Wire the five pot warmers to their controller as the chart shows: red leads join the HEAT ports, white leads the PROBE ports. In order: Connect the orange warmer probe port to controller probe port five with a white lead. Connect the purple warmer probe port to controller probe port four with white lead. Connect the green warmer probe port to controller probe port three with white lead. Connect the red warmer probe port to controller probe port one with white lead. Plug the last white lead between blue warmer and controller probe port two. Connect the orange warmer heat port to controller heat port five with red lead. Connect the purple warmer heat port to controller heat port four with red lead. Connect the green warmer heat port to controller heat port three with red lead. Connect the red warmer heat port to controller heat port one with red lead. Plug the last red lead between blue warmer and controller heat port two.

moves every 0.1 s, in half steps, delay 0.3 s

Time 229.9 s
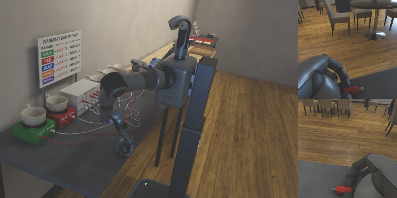C524 R561705734519586547585510448000t517533607i525555608m506543572r487540563e575591720 L493705518478587455404490527000t517467606i525444608m506456572r487461563e476599494

R502474498t502503499i500497499m500500497 L502474500t501496499i500504499m500500497r500499497
R501472496i500496499m500500497r500501499 L504470501t501497499i500503499m500500497
R499468496t501504499m500501498r500502499 L503468505r500498499
R497466493 L501464506m500499499r500498500
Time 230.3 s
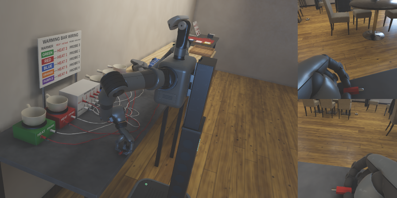C524 R561701735519586548585511448000t516533607i525555609m506544567r487540559e578589719 L492701518477585453404489527000t516467607i525444608m506456568r487460559e478597493

R497472493 L503472505
L502488502
R500498500 L500498500
hold
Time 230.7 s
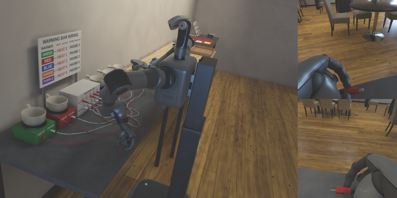C524 R560695734518586548585511448001t516532608i525555609m506544565r487542558e583587717 L493694519477585453404488527000t516467607i525444609m506456566r487458558e481593491

hold
R500500500
hold
L502502498
